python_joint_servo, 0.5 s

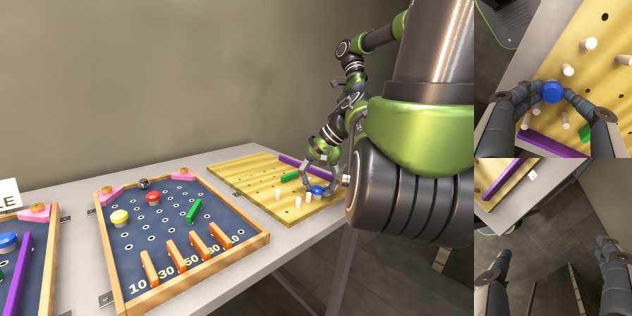R joints -14 73 3 10 -115 15, 685 -52 185, 0 0 -100, 100 0 0, 126, tips 0 -75 146, 12 74 147, -12 74 147. L joints -23 -8 110 -40 -96 -100, 414 154 28, 0 0 -100, 47 88 0, 29, tips 0 23 146, 12 -23 147, -12 -23 148. Torso joints 723. Base. Camera -129 412 336, 93 -5 -36, -5 -100 0
right.servo_j([-0.245, 1.282, 0.046, 0.172, -2.006, 0.263])
right.gripper.move(0.126)
right.move_thumb(0.000, -0.075, 0.146)
right.move_index(0.012, 0.074, 0.147)
right.move_middle(-0.012, 0.074, 0.147)
left.servo_j([-0.409, -0.148, 1.915, -0.700, -1.670, -1.753])
left.gripper.move(0.029)
left.move_thumb(0.000, 0.023, 0.146)
left.move_index(0.012, -0.023, 0.147)
left.move_middle(-0.012, -0.023, 0.148)
torso.move(0.723)
base.move(0.000, 0.000, 0.000)

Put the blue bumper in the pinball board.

left.servo_j([-0.410, -0.145, 1.937, -0.702, -1.690, -1.768])
left.gripper.move(0.012)
left.move_thumb(0.000, 0.002, 0.136)
left.move_index(0.012, -0.005, 0.141)
left.move_middle(-0.012, -0.005, 0.141)
